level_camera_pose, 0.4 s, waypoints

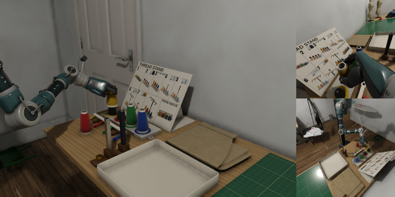R -198 425 1255, 45 62 64, 82 -1 -57, 37, tips 15 21 124, 24 72 125, 6 74 125, -10 42 57, -22 41 51. Base. Camera 1384, -1 35 94, 100 2 0
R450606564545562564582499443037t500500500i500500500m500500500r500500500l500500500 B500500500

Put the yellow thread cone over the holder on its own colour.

R447607579540562567586499449022t502520495i499489497m500489497l501499500
